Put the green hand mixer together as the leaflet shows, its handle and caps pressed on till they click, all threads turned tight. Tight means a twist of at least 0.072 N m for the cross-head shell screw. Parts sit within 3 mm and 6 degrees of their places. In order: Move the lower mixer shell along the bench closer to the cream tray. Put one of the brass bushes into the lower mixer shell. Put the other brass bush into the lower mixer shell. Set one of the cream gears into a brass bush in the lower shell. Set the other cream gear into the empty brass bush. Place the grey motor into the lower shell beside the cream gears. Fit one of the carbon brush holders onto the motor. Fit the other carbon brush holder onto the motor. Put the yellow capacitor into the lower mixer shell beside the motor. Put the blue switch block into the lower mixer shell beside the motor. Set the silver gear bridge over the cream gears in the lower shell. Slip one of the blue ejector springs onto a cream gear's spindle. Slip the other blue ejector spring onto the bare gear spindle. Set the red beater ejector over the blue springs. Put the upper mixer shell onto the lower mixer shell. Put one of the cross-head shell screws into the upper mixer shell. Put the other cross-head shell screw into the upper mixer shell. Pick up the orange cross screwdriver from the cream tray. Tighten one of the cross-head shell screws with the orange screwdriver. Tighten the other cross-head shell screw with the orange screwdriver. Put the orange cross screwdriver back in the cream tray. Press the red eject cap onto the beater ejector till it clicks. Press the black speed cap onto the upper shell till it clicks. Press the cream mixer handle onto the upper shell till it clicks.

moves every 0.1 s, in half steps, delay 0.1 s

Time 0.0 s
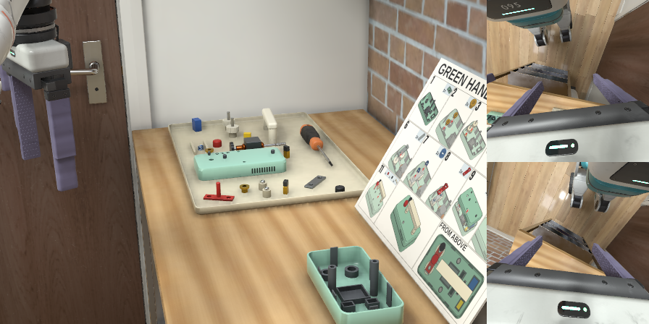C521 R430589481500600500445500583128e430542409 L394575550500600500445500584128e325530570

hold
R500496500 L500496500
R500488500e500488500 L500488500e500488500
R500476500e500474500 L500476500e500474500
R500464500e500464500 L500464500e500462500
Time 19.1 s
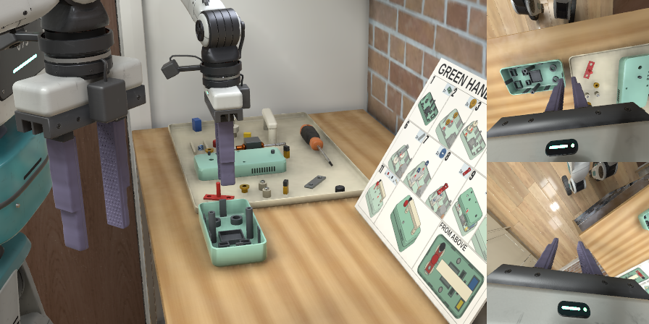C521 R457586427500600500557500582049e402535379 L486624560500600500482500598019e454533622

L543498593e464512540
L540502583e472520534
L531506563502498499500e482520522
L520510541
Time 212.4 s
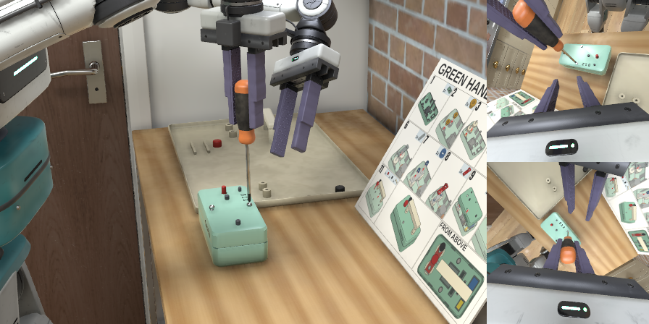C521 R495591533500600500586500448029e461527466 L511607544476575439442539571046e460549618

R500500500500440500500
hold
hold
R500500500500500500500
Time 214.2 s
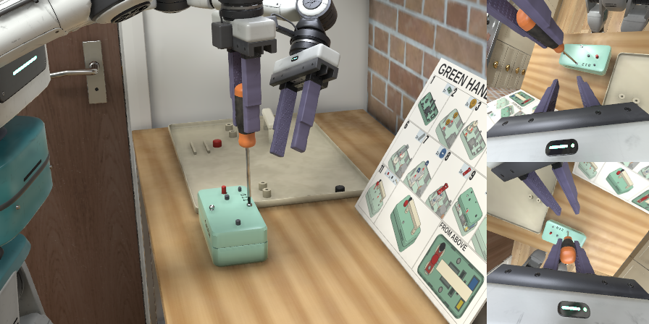C521 R495593533500600500538500408029e460525467 L511607544476575439442539571046e460549618

R500510500500528500500
R500510500500526500500
R500510500498524501500
R500510500498528501500
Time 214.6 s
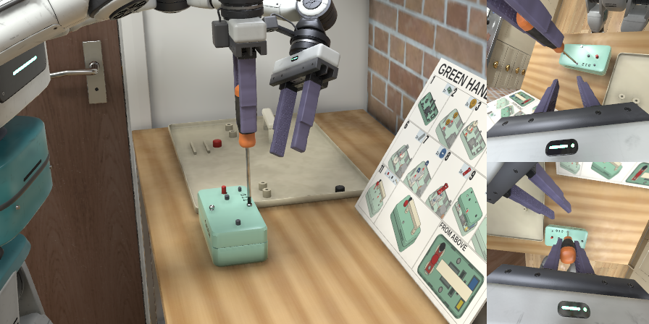C521 R495593533500600500516500401029e460524467 L511607544476575439442539571046e460549618

R498510501500546500500
R498510501500562500500
R500510500500554500500
R500510500500536500500
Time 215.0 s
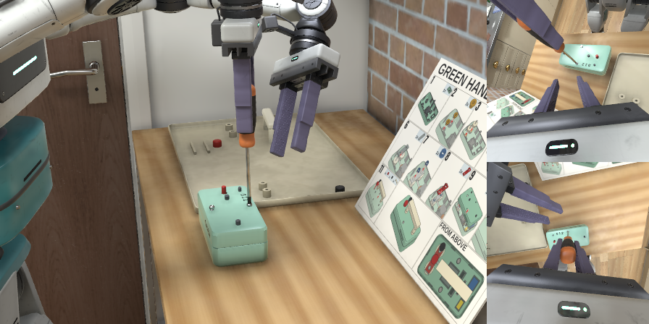C521 R495593533500600500483500401029e459522467 L511607544476576439442539571046e460549618

R500510500500528500500
R500510500498526501500
R501510502498526501500
R500500500500498500500
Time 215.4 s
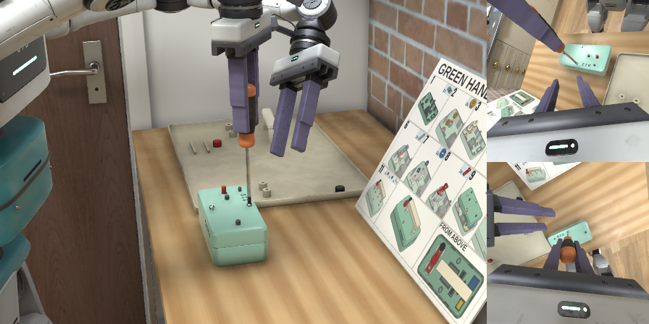C521 R495593533500600500461500408029e459521468 L511607544476576439442539571046e460549618

hold
hold
hold
hold
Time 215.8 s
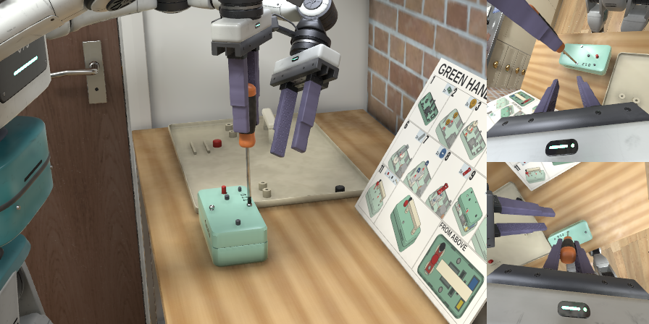C521 R495593533500600500462500407029e459521467 L511607544476575439442539571046e460549618

R500482500
R500468500500494500500
R497474499500468500500
R491490500500438500500
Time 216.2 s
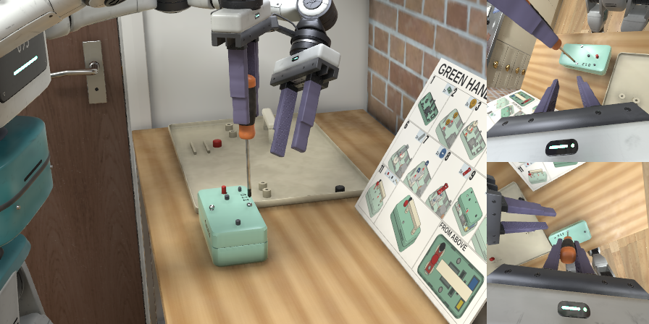C521 R495588533500600500467500406029e458520468 L511607544476575439442539571046e460549618

R488500497500412500500
R487500495500396500500
R485500496498388501500
R486500498498386501500
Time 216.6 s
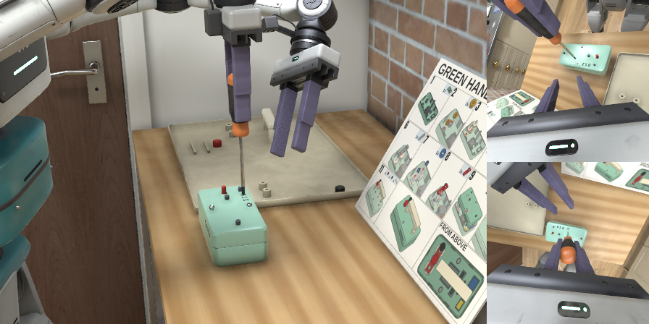C521 R492588533500600500535500406029e459522465 L511607544476575439442539571046e460549618

R486500498500386500500
R485500496500386500500
R485498496500384500500
R483500497500384500500
